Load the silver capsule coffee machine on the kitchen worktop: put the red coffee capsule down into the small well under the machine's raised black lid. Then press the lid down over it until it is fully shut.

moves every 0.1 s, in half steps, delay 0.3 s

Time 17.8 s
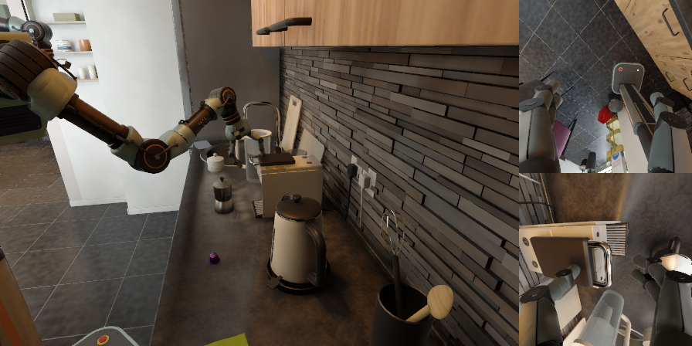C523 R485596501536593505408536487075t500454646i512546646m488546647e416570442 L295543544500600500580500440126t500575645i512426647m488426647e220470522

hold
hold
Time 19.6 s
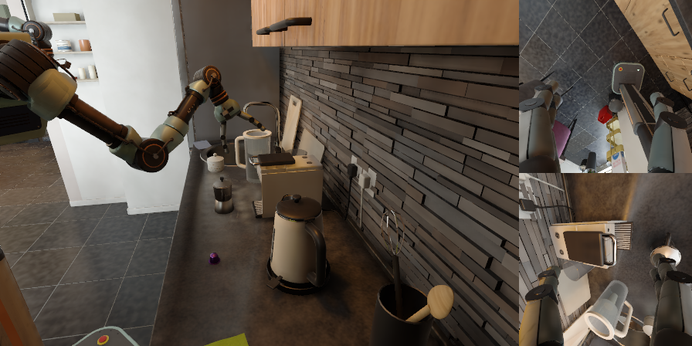C523 R480576501546589507412547487126t500424646i512574647m488574647e413570444 L295543544500600500580500440126t500575645i512426647m488426647e220470522

hold
hold
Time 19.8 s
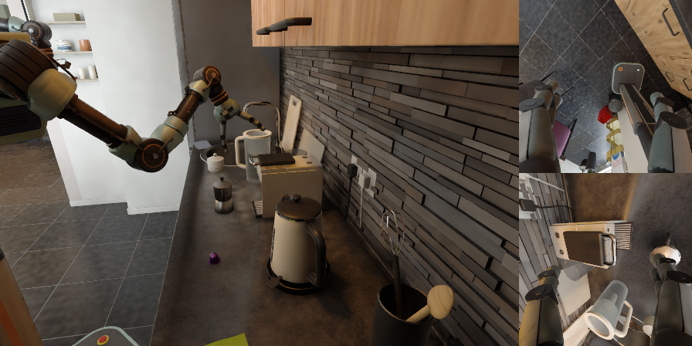C523 R480576501546589507412547487126t500424646i512574647m488574647e413570444 L295543544500600500580500440126t500575645i512426647m488426647e220470522

hold
hold
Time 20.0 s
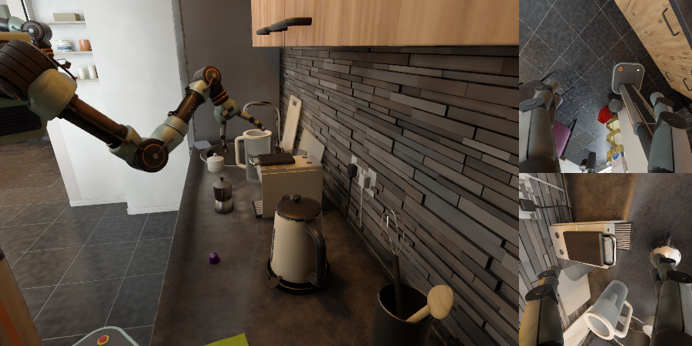C523 R480577501546589507412547487126t500424646i512574647m488574647e413570444 L295543544500600500580500440126t500575645i512426647m488426647e219470522

hold
hold
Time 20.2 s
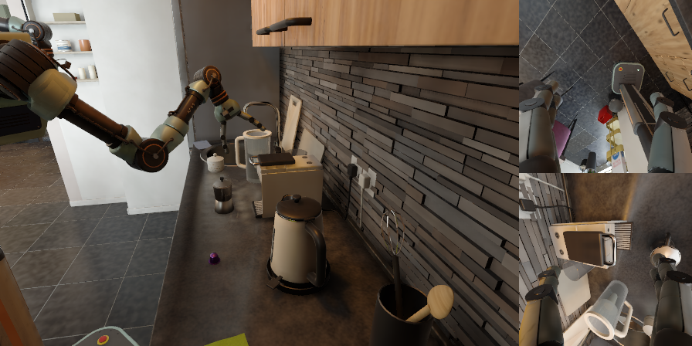C523 R480577501546589507412547487126t500424646i512574647m488574647e413570444 L295543544500600500580500440126t500575645i512426647m488426647e219470522

hold
hold
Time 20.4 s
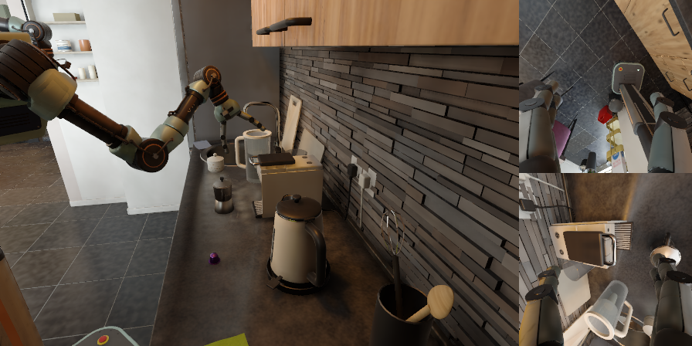C523 R480576501546589507412547487126t500424646i512574647m488574647e413570444 L295543544500600500580500440126t500575645i512426647m488426647e219470522

done
